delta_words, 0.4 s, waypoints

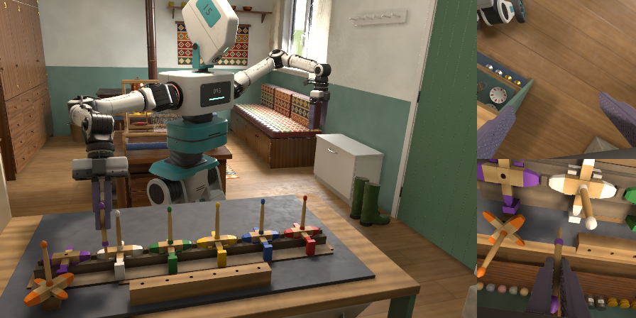R -320 441 798, 14 87 -48, 97 -1 26, 10. L 396 371 1726, 0 100 0, 58 0 81, 128. Base. Camera 630, 1 31 95, 100 -3 0

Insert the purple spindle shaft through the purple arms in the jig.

R left 101 down 2 near 8 tipaway 0 close 10 L right 0 tipaway 0 B500500500
